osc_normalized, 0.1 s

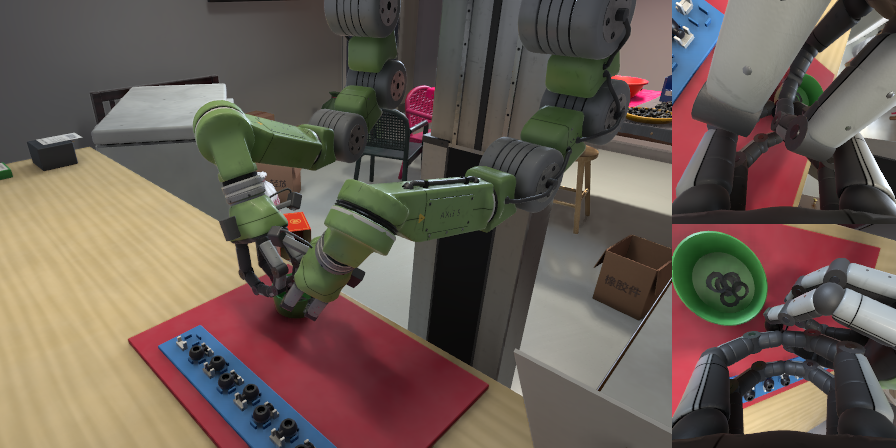R 455 -7 92, -2 44 -90, -2 90 44, 0, tips 19 -7 130, 18 5 131, -18 6 130, -18 -6 130. L 419 4 79, -13 -61 -78, -84 -35 42, 15, tips 18 15 146, 18 -17 147, -18 -7 143, -18 6 143. Base. Camera 808 474 508, -62 -64 -45, -72 70 0

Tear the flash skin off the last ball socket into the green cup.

[0.007, 0.011, 0.027, 0.069, 0.000, -0.013, 1.00, 0.000, 0.000, 0.000, 0.000, -0.011, -0.010, 0.000, -0.007, -0.005, 0.000, 0.006, 0.000, 0.000, 0.000, 0.000, 0.000, 0.000, 0.000, 0.99, 0.000, 0.000, 0.000, 0.000, 0.000, 0.000, 0.000, 0.000, 0.000, 0.000, 0.000, 0.000, 0.000, 0.000, 0.000]
